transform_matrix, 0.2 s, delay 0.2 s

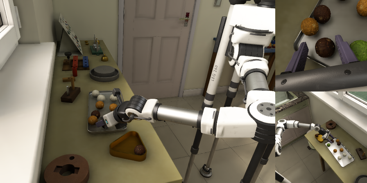R 718 -275 841, 8 -75 -66, -99 -11 -1, 55. Camera 1079 306 1352, -59 -65 -48, -76 65 6
matrix: 0.067 -0.994 0.084 0.718 -0.656 -0.107 -0.747 -0.275 0.752 -0.005 -0.660 0.841; gripper: 0.055

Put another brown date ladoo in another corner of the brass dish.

matrix: 0.093 -0.994 0.053 0.716 -0.848 -0.107 -0.519 -0.279 0.522 0.003 -0.853 0.844
